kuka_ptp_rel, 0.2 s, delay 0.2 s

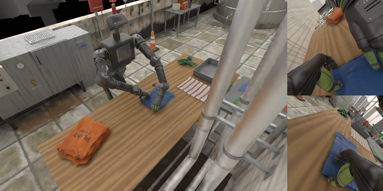R joints 87 34 -124 98 112 -22 -44, 420 -68 29, 1 0 -100, 6 100 0, 48, tips 14 16 124, 21 78 125, 3 78 125, -13 79 121, -27 81 110. L joints 71 -4 -92 29 116 -53 -66, 578 -71 32, -1 0 -100, -11 99 0, 48, tips 15 -15 124, 21 -78 125, 4 -78 126, -13 -79 122, -27 -81 109. Torso joints 463. Base. Camera 1228 -813 1113, -54 49 -68, 70 71 -4

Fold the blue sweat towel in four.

R: PTP_REL {A1 -0.05, A2 0.03, A3 0.06, A4 -0.05, A5 0.05, A6 -0.06, A7 -0.09}
R: GRIP(47.6)
L: PTP_REL {A1 -0.11, A2 -0.45, A3 0.17, A4 -0.94, A5 0.11, A6 -0.22, A7 -0.52}
